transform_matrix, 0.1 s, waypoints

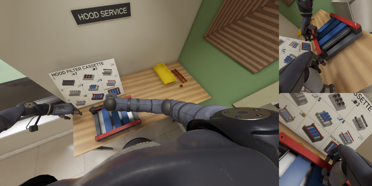R 466 81 69, 3 1 -100, 100 7 3, 9, tips 17 30 107, 18 62 109, 6 45 63, -10 43 56, -22 42 51. L 439 329 87, 0 0 -100, -7 100 0, 40, tips 15 -9 124, 15 -84 126, 6 -44 74, -10 -40 66, -21 -39 60. Base. Head -18 58. Camera 116 -21 698, 50 -16 -85, -31 -95 0
right matrix: -0.073 0.997 0.028 0.466 0.997 0.073 0.009 0.081 0.007 0.029 -1.000 0.069; gripper: 0.009; thumb: 0.017 0.030 0.107; index: 0.018 0.062 0.109; middle: 0.006 0.045 0.063; ring: -0.010 0.043 0.056; little: -0.022 0.042 0.051
left matrix: -0.997 -0.074 0.001 0.439 -0.074 0.997 -0.001 0.329 -0.001 -0.001 -1.000 0.087; gripper: 0.040; thumb: 0.015 -0.009 0.124; index: 0.015 -0.084 0.126; middle: 0.006 -0.044 0.074; ring: -0.010 -0.040 0.066; little: -0.021 -0.039 0.060
base: 0.000 0.000 0.000
head: -0.315 1.013

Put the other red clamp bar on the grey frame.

right matrix: -0.067 0.997 0.031 0.466 0.998 0.067 0.005 0.080 0.003 0.031 -1.000 0.066; gripper: 0.000; thumb: 0.017 0.032 0.105; index: 0.019 0.056 0.106
left matrix: -0.997 -0.074 0.006 0.439 -0.074 0.997 0.003 0.329 -0.006 0.003 -1.000 0.087; gripper: 0.039; middle: 0.006 -0.044 0.073
base: 0.000 0.000 -0.001
head: -0.318 1.011
